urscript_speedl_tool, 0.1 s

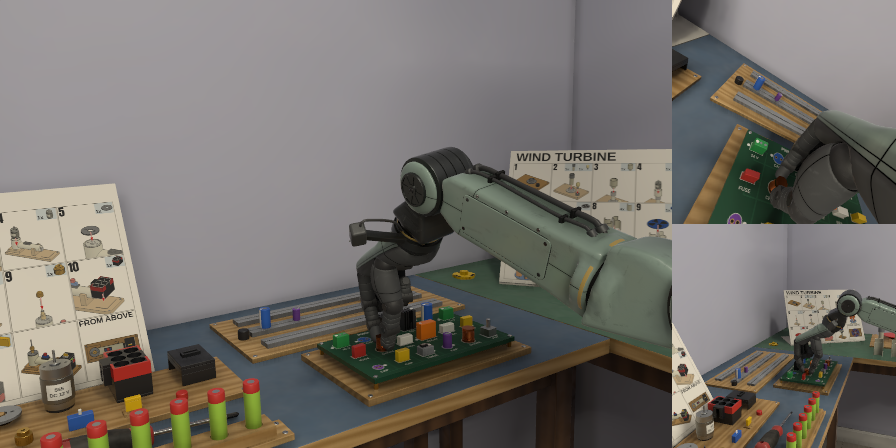R 53 305 810, -2 100 1, -32 -2 95, 2, tips 18 40 148, 22 69 150, 8 54 76, -13 52 68. Base. Camera 1104, -1 18 98, 100 4 0

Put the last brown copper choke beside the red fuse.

speedl(in_tool([0.000, 0.000, 0.000, 0.00, 0.00, 0.00]), a=5)
rq_move(254)
set_thumb([-0.044, -0.197, 0.119])
set_index([-0.052, 0.185, 0.138])
set_middle([0.000, 0.000, 0.000])
set_ring([0.000, 0.000, 0.000])
set_base([0.000, 0.000, 0.00])
